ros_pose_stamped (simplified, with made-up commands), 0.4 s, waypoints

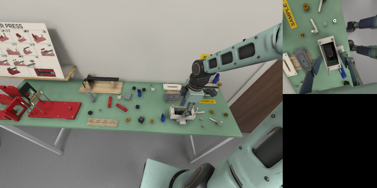R 403 36 92, -1 0 -100, -97 -23 1, 66. Base. Camera -7 157 653, 61 18 -77, 29 -96 0
pose: {position: {x: 0.4034, y: 0.0358, z: 0.0915}, orientation: {x: 0.783, y: -0.622, z: -0.003, w: 0.001}}
gripper: {position: 0.0662}
base: {forward: 0.0000, left: 0.0000, turn_left: 0.000}

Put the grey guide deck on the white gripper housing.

pose: {position: {x: 0.4500, y: 0.0537, z: 0.1433}, orientation: {x: 0.789, y: -0.615, z: -0.003, w: 0.000}}
